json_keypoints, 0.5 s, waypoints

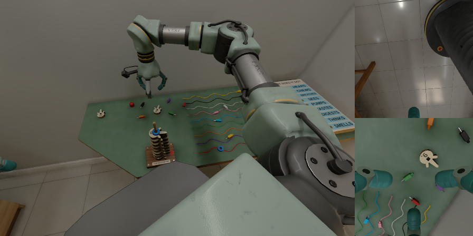R 565 -233 181, -1 0 -100, 82 -58 -1, 55, tips 0 -35 137, 31 17 137, -31 18 137. L 348 241 339, 0 0 -100, 0 -100 0, 142, tips 0 82 147, 71 -41 147, -71 -41 147. Base. Head -34 50. Camera 89 -43 599, 53 -36 -77, -56 -83 0
{"right": {"points": [565.9, -233.3, 300.7, 534.2, -211.4, 181.1, 595.3, -254.4, 180.3], "thumb": [0.0, -35.3, 136.6], "index": [30.7, 17.4, 137.2], "middle": [-30.8, 17.8, 137.1]}, "left": {"points": [348.1, 240.9, 459.4, 348.2, 159.7, 339.4, 348.0, 321.8, 339.3], "thumb": [0.0, 82.0, 146.6], "index": [71.1, -41.0, 146.5], "middle": [-71.1, -41.0, 146.5]}, "base": [0.0, 0.0, 0.000], "head": [-0.599, 0.877]}

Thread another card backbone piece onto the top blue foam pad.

{"right": {"points": [582.5, -243.0, 159.0, 551.6, -221.3, 39.1, 612.7, -264.8, 38.9], "thumb": [0.0, -35.1, 136.5], "index": [30.9, 17.6, 137.3], "middle": [-31.1, 18.0, 137.2]}, "left": {"points": [348.0, 240.8, 459.4, 348.1, 159.8, 339.4, 348.0, 321.9, 339.4]}, "base": [0.1, 0.1, 0.000]}
